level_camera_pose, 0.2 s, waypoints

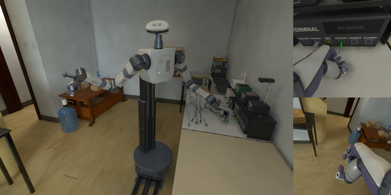R -604 432 1068, -24 94 -23, -69 0 73, 11, tips 17 28 106, 17 66 108, 7 43 74, -10 40 66, -21 39 59. L 695 696 1124, 5 86 -50, -100 0 -10, 3, tips 13 -35 124, 18 -61 126, 6 -45 63, -10 -41 57, -22 -41 51. Base. Camera 719, 0 39 92, 100 1 0
R349608517476594477431500573011t500500500i500500500m500500500r500500500l500500500 L674674531505586450400500490003t500500500i500500500m500500500r500500500l500500500 B500500500

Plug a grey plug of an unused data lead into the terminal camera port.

R349608517476594477432500573012 L674670531505587450401500490000t506478492i502523490r500499499l501500500
